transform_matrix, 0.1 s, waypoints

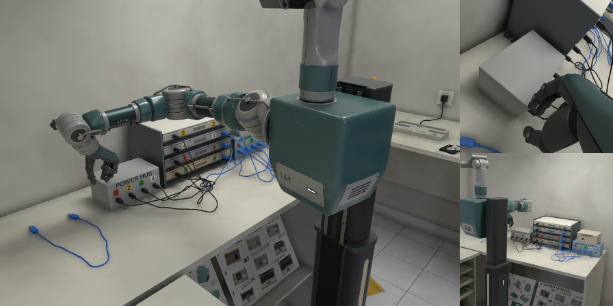R 370 -572 137, 14 -12 -98, -92 -39 -9, 24, tips 15 27 124, 24 66 125, 6 67 125, -10 40 66, -22 39 59. Base. Camera 614 499 639, -52 -76 -38, -82 57 -1
matrix: 0.368 -0.919 0.143 0.370 -0.915 -0.385 -0.124 -0.572 0.169 -0.086 -0.982 0.137; gripper: 0.024; thumb: 0.015 0.027 0.124; index: 0.024 0.066 0.125; middle: 0.006 0.067 0.125; ring: -0.010 0.040 0.066; little: -0.022 0.039 0.059
base: 0.000 0.000 0.000

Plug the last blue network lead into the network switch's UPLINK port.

matrix: 0.398 -0.909 0.127 0.390 -0.899 -0.414 -0.143 -0.577 0.183 -0.057 -0.982 0.132; gripper: 0.025; middle: 0.006 0.068 0.126; little: -0.021 0.040 0.059
